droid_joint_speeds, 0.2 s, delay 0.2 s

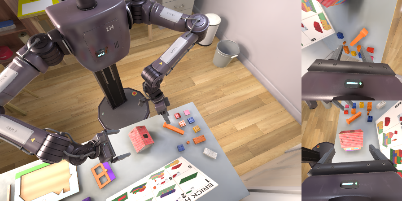R joints 74 71 -83 105 -52 26 -133, 483 -187 160, 10 70 -71, 99 -15 0, 110. L joints 91 26 -108 112 -72 -43 54, 504 74 109, 60 4 -80, -69 53 -49, 56. Torso joints 675. Base. Camera 707 -181 851, -40 29 -87, 61 79 -1

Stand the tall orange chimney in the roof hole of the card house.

[0.00, -0.01, 0.00, 0.00, 0.00, -0.01, 0.00, 0.00, 0.36, -0.87, -0.61, -0.11, -0.02, 0.48, -0.15, 0.49, 0.002, 0.000, 0.000, 0.00]
